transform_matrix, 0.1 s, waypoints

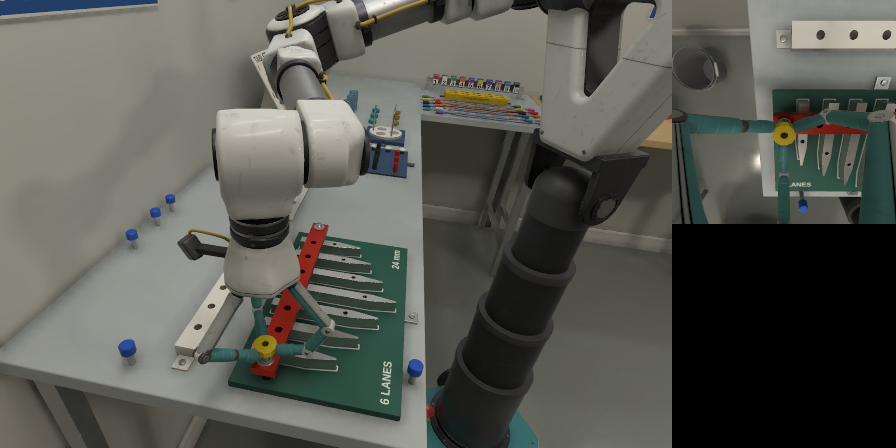R 509 69 42, 0 0 -100, -85 -52 0, 24, tips 0 -19 167, 16 10 166, -16 9 167. Base. Camera 552 404 473, -30 -79 -54, -95 31 7
matrix: 0.523 -0.852 0.003 0.509 -0.852 -0.523 0.004 0.069 -0.002 -0.004 -1.000 0.042; gripper: 0.024; thumb: 0.000 -0.019 0.167; index: 0.016 0.010 0.166; middle: -0.016 0.009 0.167
base: 0.000 0.000 0.000

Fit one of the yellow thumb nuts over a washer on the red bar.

matrix: 0.518 -0.855 0.004 0.509 -0.855 -0.518 0.000 0.068 0.002 -0.004 -1.000 0.032; gripper: 0.010; thumb: 0.000 -0.013 0.164; index: 0.009 0.006 0.163; middle: -0.009 0.005 0.163
